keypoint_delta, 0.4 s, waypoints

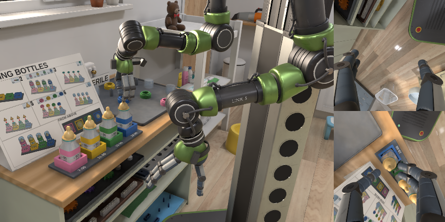R -135 432 1082, 0 100 0, 51 0 -86, 38, tips 0 -28 146, 12 27 146, -12 26 146. L 50 545 711, -30 95 -5, 94 30 16, 126, tips 0 75 145, 12 -74 147, -12 -74 147. Base. Camera 592, 2 41 91, 100 -5 0

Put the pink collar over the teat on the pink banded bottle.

R511474530509500533491501468t500487500i500514500m500514500 L500500500 B500500500
